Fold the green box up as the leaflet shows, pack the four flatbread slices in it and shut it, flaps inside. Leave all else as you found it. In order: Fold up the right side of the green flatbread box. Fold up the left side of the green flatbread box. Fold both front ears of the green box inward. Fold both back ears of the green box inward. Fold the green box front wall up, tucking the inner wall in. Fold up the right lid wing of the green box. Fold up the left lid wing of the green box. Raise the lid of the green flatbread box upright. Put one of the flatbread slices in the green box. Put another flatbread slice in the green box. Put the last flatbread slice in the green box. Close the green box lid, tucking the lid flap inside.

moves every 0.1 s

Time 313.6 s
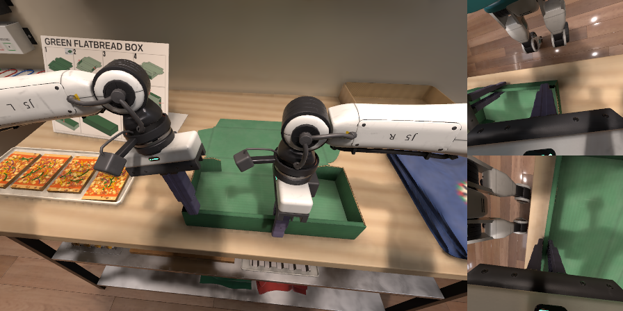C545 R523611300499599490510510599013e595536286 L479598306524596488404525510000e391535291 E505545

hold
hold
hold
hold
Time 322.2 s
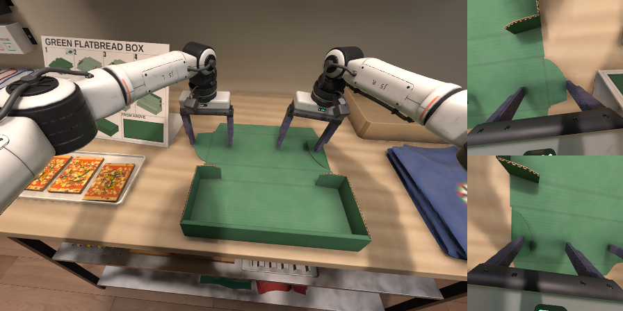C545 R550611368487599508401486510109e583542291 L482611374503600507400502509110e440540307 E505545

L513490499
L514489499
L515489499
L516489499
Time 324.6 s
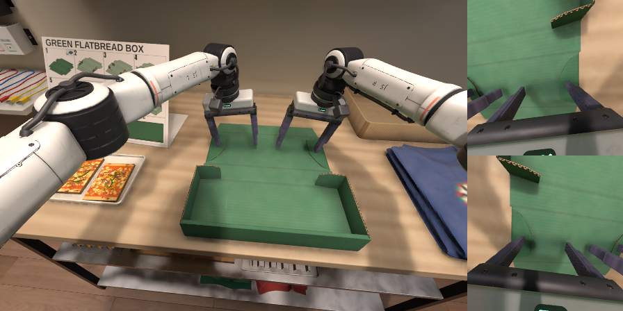C545 R549611368487599509401486509109e583543292 L502611372515599506402515509107e451541306 E505545

hold
R495503500 L503503501
R495495501499500503500 L504495501499500499500
R497488501499500501500 L501488502500500500500
R502483500500500499500 L497483501501501501500
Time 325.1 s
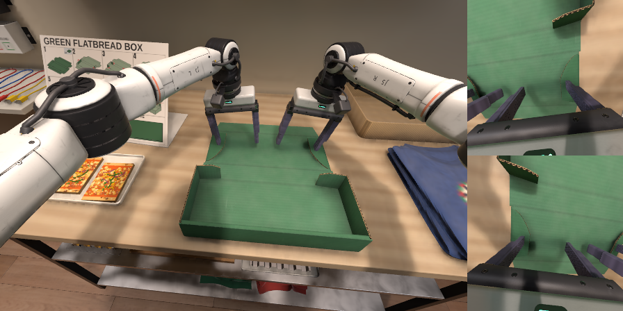C546 R549608367487599508401486509108e582541291 L503608372514599505401514509108e452539305 E505545

R508485499500500498500 L492485501501500502500
R512488499500500498500 L488489501500500502500
R516492498500500497500 L485492502500500503500
R518494498500500497500 L483494502500500503500
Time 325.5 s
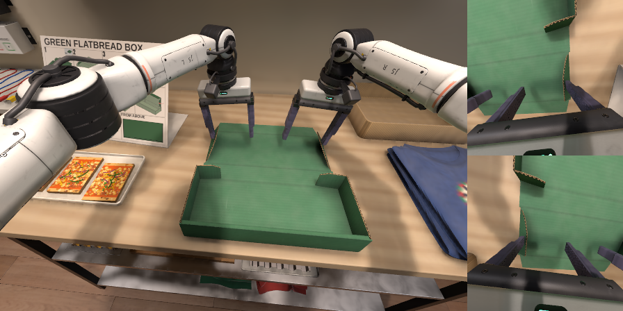C546 R553603367491599508401490509108e584538290 L498603372510599506401510509107e449536306 E505545

R519498499500500497500 L482498501500500503500
R518501499500500496460 L482499499501500503520
R511502499499500497460 L492490489502500503500
R504501499500500499460 L503478476503500502500
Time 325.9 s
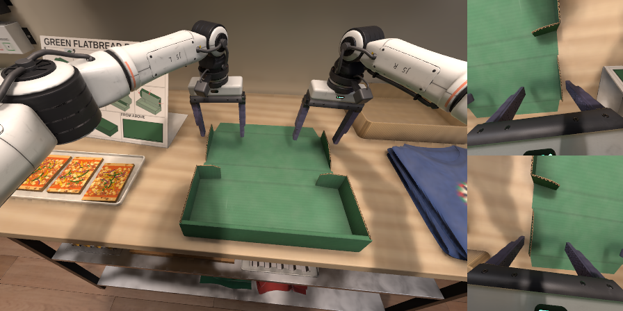C546 R560602366495600507401495509107e587537289 L492600371506600508401505509107e441534306 E505545

R505501499501500500500 L512478463503500501500
R512503499503500499460 L517486453504500500500e472483497
R518506500504500498472e519498491 L521494448504500501500e482486497
R522508500505500498500 L523498446503500501500
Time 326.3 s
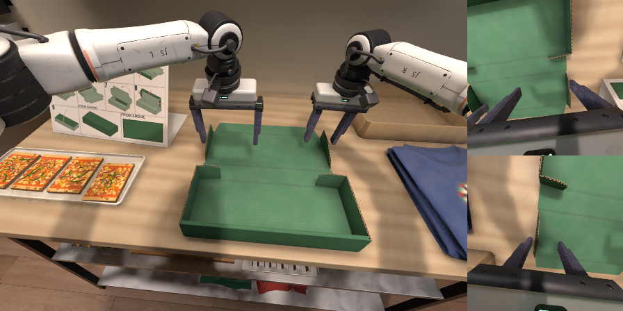C546 R565604366497599511400496509068e592537287 L498593352504599515401503510127e430527305 E505545

R519509501505501498500 L523502446503500500500
R512512501504501498500 L522505447503500500500
R505513502504500498500 L519517454503500501500
R502513503504500498500 L514533463503500501500
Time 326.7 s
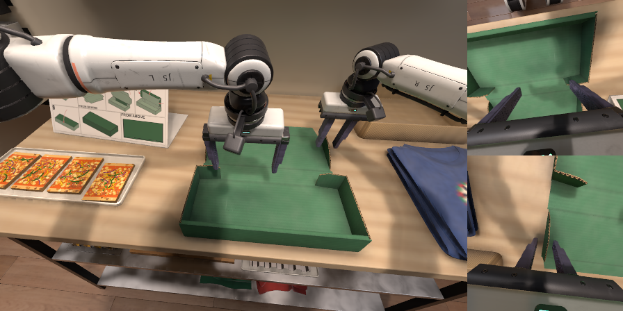C546 R571608366500598518400499510040e598538284 L507596330503598521400501510127e431526305 E505545

R501509503503500499500 L508540476503500500500
R500504501 L503537488503500500500
L500531496502500500500
R500500500500500500460 L500525498
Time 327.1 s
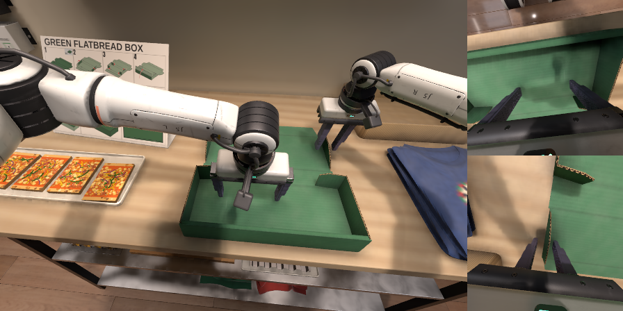C546 R571611367501598520400499510040e598539284 L509612323503597526400500509127e433533306 E505545

L500515500
L500512500
hold
R500502501 L500512499499500500500
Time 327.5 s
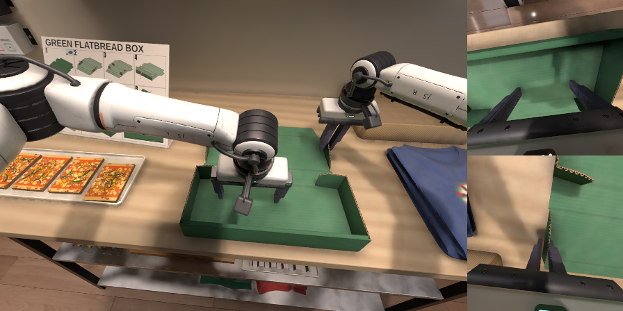C545 R571611367501598521400499510004e598540284 L509613324502596527400500509127e434534307 E505545

hold
R499501501500500500500
R499497500502500500500
R499491499505500500500
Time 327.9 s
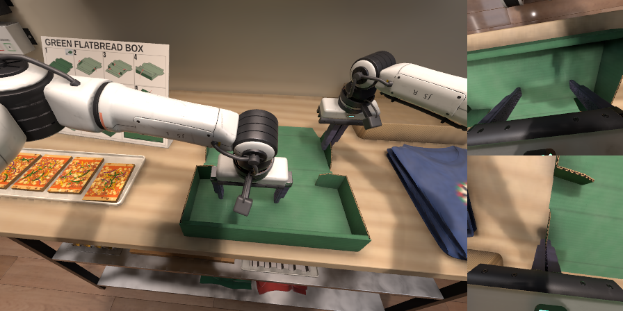C545 R571610367502598522400500510002e599539284 L509613324502596527400500509127e434534307 E505545

R499483496508500500500
R498476493510500500500
R498470487511500499500
R498465481512499499500
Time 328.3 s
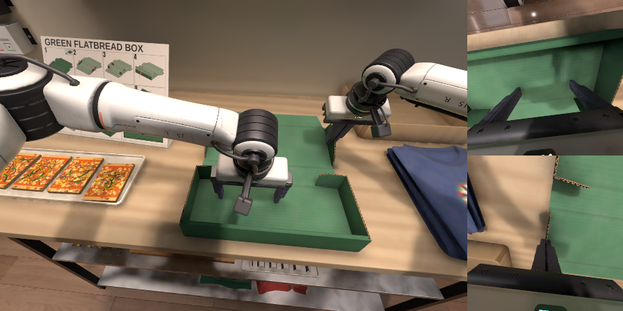C546 R571601364505592540401501510003e610536276 L509613323503596527400500510127e433533306 E505545

R497465475514499500500 L500512500
R496467470515499500500
R495471466515499499500
R495476463515499499500
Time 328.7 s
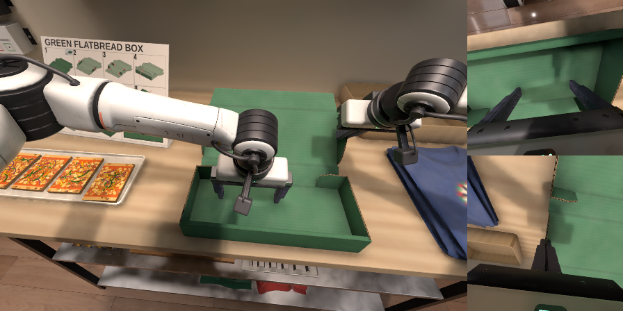C545 R570587353507577563401500510003e622533261 L509613324503596526400500510127e433534307 E505545

R495483460515499499500
R495488458515499499500
R494496456502499500500
R494504456485499502500
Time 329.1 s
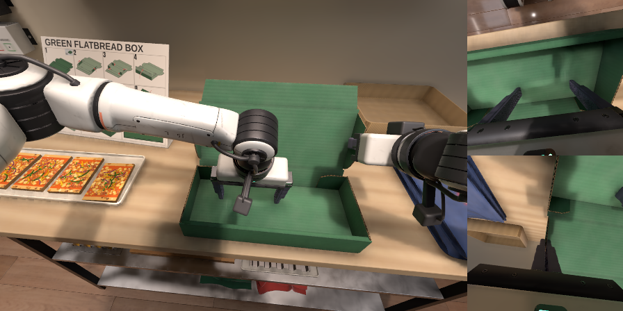C545 R568580336508561579401500511003e630536248 L509613323503596526401500510127e433534307 E505545

R494508465479499502500
R496510476484499501500
R498506501497498501500
R500502524509498500500
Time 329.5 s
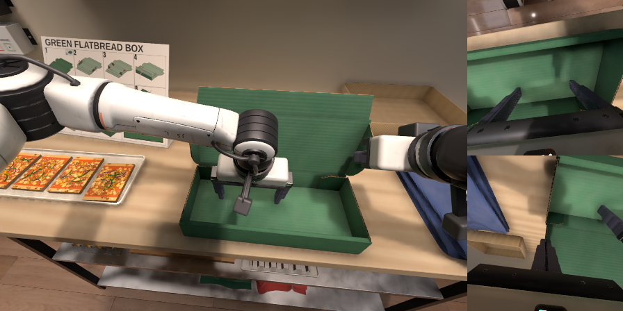C545 R568581327507572569401500511002e630534247 L509613323503596526401500511127e434534307 E505545

R501502539e496502510
R503503549499499500500e489496522
R504509550491500501500e484493529
R505516546486500502500e480495532
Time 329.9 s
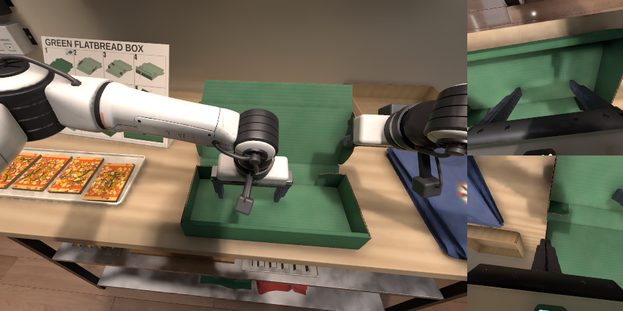C545 R569583344506575566400500509003e625532256 L509613324502596527400500508127e434533307 E505545

R504518538487500502500e481500529
R503518529490500501537e484501522
R502512518496501500500e490502513
R501506509500501500500
